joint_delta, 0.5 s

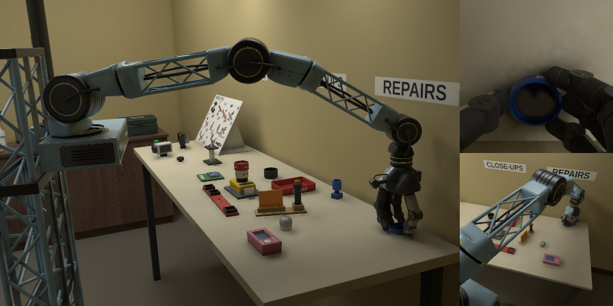R joints 14 76 4 46 -4 58 -110, 945 -193 26, 0 0 -100, -16 99 0, 52, tips 0 -39 175, 30 18 178, 0 36 178, -30 22 178. Torso joints 618. Base. Camera 308 -1366 564, 13 96 -23, 99 -15 -6

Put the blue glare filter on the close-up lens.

R500492500505500503500484t500522494i500489496m500490498r500488497 B500500500
